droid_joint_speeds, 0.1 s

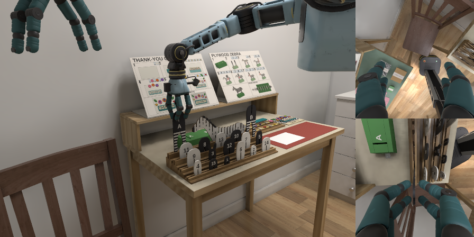R joints 91 32 -112 86 -88 69 85, 513 -149 199, 0 0 -100, -85 52 0, 14, tips 19 -15 131, 19 16 131, -19 15 131, -19 -15 131. L joints 120 57 -107 89 -74 99 -59, 497 320 447, 0 0 -100, 0 -100 0, 112, tips 19 66 131, 19 -66 131, -19 -66 131, -19 66 131. Torso joints 846. Base. Camera 107 634 427, 45 -85 -26, -89 -45 -4

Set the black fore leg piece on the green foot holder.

[0.00, 0.00, 0.00, 0.00, 0.00, 0.00, 0.00, 0.97, 0.000, 0.000, 0.000, 0.000, 0.000, 0.000, 0.000, 0.000, 0.000, 0.000, 0.000, 0.000, 0.00, 0.00, 0.00, 0.00, 0.00, 0.00, 0.00, 0.00, 0.000, 0.000, 0.000, 0.000, 0.000, 0.000, 0.000, 0.000, 0.000, 0.000, 0.000, 0.000, 0.000, 0.000, 0.000, 0.00]
